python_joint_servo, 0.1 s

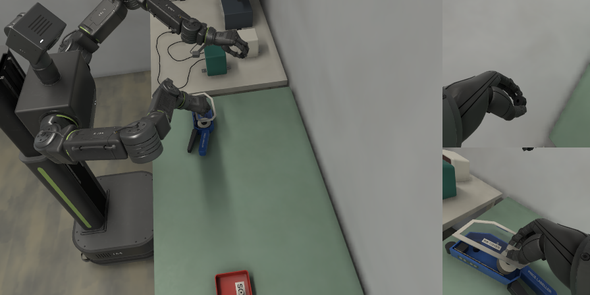R joints 109 24 -114 115 -127 60 -69, 508 16 88, 5 26 -97, 100 0 5, 7, tips 13 29 105, 20 48 106, 5 50 105, -9 35 47, -18 35 42. L joints 121 37 -122 96 27 -29 84, 686 113 251, 63 -10 -77, -69 38 -62, 17, tips 13 -24 104, 20 -54 105, 5 -53 105, -9 -36 47, -18 -35 43. Torso joints 607. Base. Camera 538 -912 1080, 2 60 -80, 99 -12 -6
right.servo_j([1.901, 0.423, -1.981, 2.007, -2.208, 1.043, -1.208])
right.gripper.move(0.007)
right.move_thumb(0.013, 0.029, 0.105)
right.move_index(0.020, 0.048, 0.106)
right.move_middle(0.005, 0.050, 0.105)
right.move_ring(-0.009, 0.035, 0.047)
right.move_little(-0.018, 0.035, 0.042)
left.servo_j([2.114, 0.648, -2.137, 1.672, 0.477, -0.513, 1.458])
left.gripper.move(0.017)
left.move_thumb(0.013, -0.024, 0.104)
left.move_index(0.020, -0.054, 0.105)
left.move_middle(0.005, -0.053, 0.105)
left.move_ring(-0.009, -0.036, 0.047)
left.move_little(-0.018, -0.035, 0.043)
torso.move(0.607)
base.move(0.000, 0.000, 0.000)

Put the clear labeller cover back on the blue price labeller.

right.servo_j([1.881, 0.429, -1.992, 2.053, -2.249, 1.064, -1.162])
right.gripper.move(0.000)
right.move_thumb(0.016, 0.045, 0.099)
right.move_index(0.019, 0.039, 0.103)
right.move_middle(0.005, 0.044, 0.103)
right.move_ring(-0.009, 0.036, 0.047)
right.move_little(-0.018, 0.034, 0.043)
left.gripper.move(0.002)
left.move_thumb(0.014, -0.038, 0.100)
left.move_index(0.019, -0.047, 0.103)
left.move_middle(0.005, -0.046, 0.102)
